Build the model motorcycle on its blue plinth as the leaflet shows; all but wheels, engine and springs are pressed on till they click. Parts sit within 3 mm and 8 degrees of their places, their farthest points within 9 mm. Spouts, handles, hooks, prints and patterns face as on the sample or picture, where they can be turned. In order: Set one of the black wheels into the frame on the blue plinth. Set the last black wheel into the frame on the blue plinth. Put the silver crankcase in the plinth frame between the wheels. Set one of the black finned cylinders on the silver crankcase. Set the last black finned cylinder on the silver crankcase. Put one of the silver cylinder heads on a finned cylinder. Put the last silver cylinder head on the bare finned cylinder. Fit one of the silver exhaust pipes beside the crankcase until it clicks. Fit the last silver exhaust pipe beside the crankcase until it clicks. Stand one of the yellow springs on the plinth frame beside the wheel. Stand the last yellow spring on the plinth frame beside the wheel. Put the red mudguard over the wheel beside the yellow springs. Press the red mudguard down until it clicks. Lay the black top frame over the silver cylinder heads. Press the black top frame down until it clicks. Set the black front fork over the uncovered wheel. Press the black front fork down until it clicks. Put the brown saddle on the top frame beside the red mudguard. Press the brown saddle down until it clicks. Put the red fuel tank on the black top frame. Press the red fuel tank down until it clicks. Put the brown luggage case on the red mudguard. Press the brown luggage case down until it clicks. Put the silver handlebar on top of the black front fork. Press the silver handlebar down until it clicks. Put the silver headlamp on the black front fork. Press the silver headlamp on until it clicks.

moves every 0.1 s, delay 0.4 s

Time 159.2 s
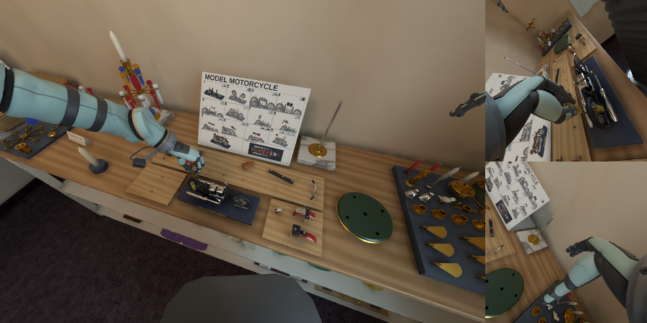C551 R611552314500600499496501600081t513490603i518589604m503590605e635543230 L462611331501600504400501498003t513470604i521454605m505456606e405517291 E498544

hold
hold
L499499499
L500500499
hold
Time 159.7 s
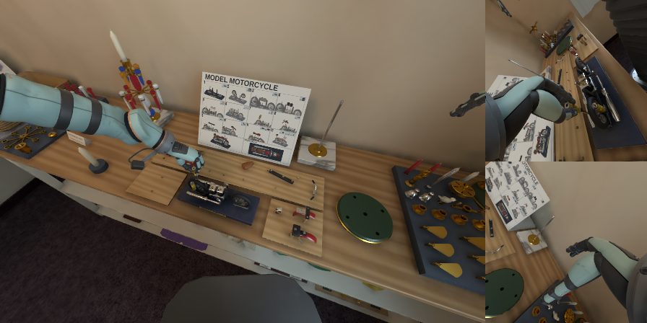C551 R611552314500600499496501600081t513490603i518589604m503590605e635543230 L462611331503600506400503498004t513471604i521454605m505456605e403518290 E498544

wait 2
L498499498
L498500498
L499502498
L499502499
L499501499
hold
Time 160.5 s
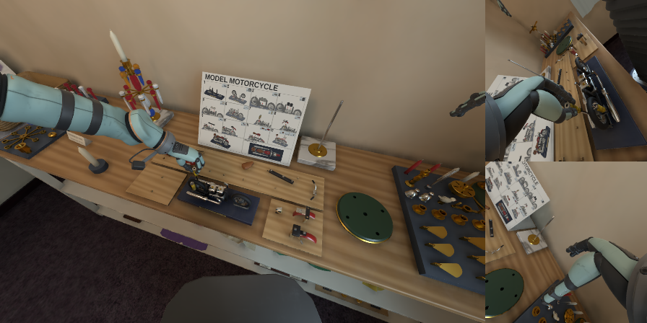C551 R611552314500600499496501600081t513490603i518589604m503590605e635543230 L462611331503600506400503498004t513471604i521454605m505456605e403518290 E498544

hold
hold
L500503500498503500500
L500509500497506500500
L499513500497505500500t501494498m500502499
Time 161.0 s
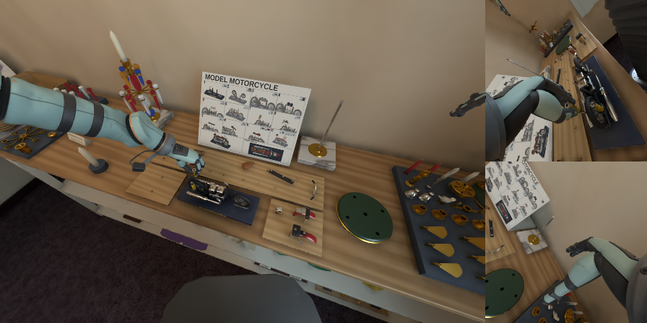C551 R611552314500600499496501600081t513490603i518589604m503590605e635543230 L462612331503600506400503498004t513471604i521454605m505456605e403519290 E498544

L499514499
L499513499500501500500
L499509499
L500504498
hold
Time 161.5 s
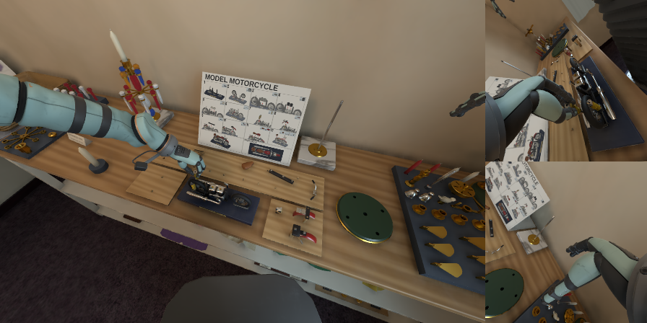C551 R611552314500600499496501600081t513490603i518589604m503590605e635543230 L462616331503600502400503504004t513471604i521454605m505456605e404523293 E498544

hold
L499499499i499503499
Lt500497499i499501499m500501499
Lt500501500i500499500m500499500
hold
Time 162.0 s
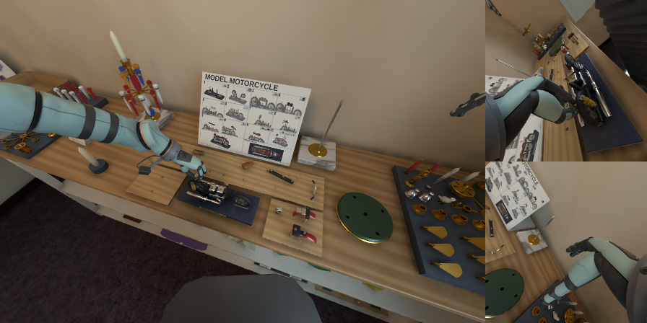C551 R611552314500600499496501600081t513490603i518589604m503590605e635543230 L462621331503600502400503505004t513471604i521454605m506455605e405527294 E498544

Lt500502500i500498500m500498500
Lt500502500i500498500m500497500
Lt500504500i500496500m500496500
Li500494500m500493500
Lt500502500
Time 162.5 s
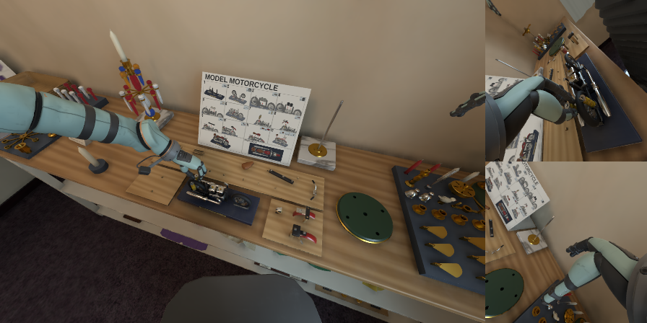C551 R611552314500600499496501600081t513490603i518589604m503590605e635543230 L462621331503600502400503505006t513472604i521453605m506454606e405527294 E498544

Lt500499500
Lt500499500
hold
hold
L499494499
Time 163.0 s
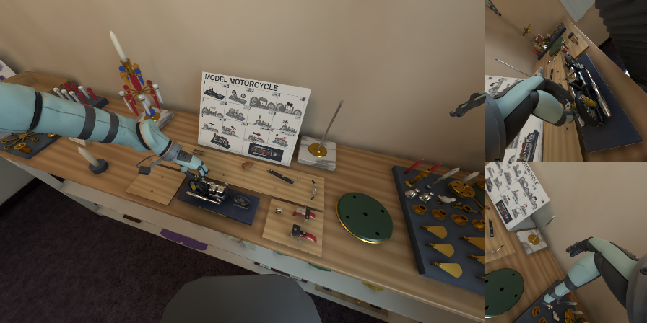C551 R611552314500600499496501600081t513490603i518589604m503590605e635543230 L462621331503600502400503505017t513476604i521447605m506447605e405527294 E498544

L499487499
L500484499
L500484499
L499489499
hold
L499498499
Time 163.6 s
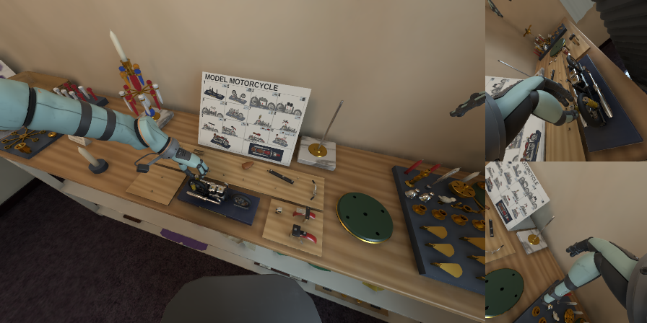C551 R611552314500600499496501600081t513490603i518589604m503590605e635543230 L462618331503600502400503505017t513475604i521446605m506446605e404525293 E498544

hold
hold
L508497496500496500500
L520495492499491500500
L531493489499487500500
L539492488499485500500
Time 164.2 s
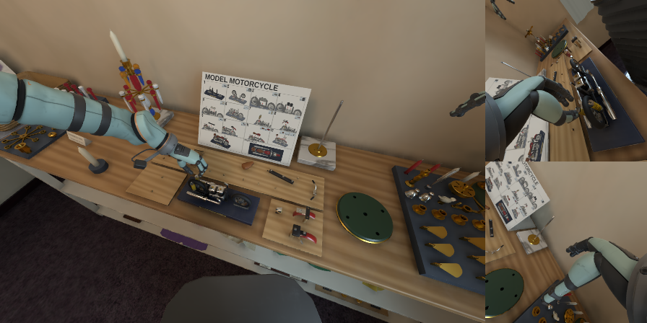C551 R611552314500600499496501600081t513490603i518589604m503590605e635543230 L462614331503600502400503505017t513475604i521446605m506446605e404522292 E498544

L542492487499483500500
L542492486499483500500
L536492487499485499500
L528493490500488499500
L516496494500493500500
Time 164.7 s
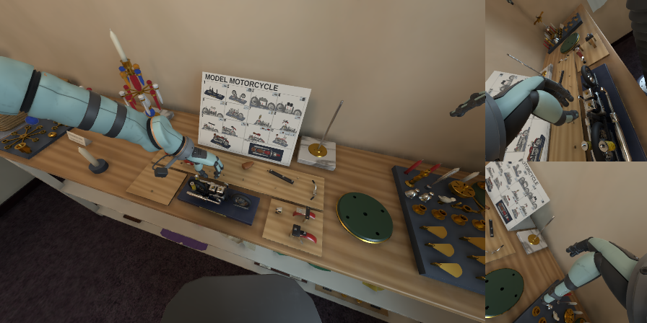C551 R611552314500600499496501600081t513490603i518589604m503590605e635543230 L477612327502600501401503483017t513475604i521446605m506446605e411517294 E498544

hold
hold
hold
hold
hold
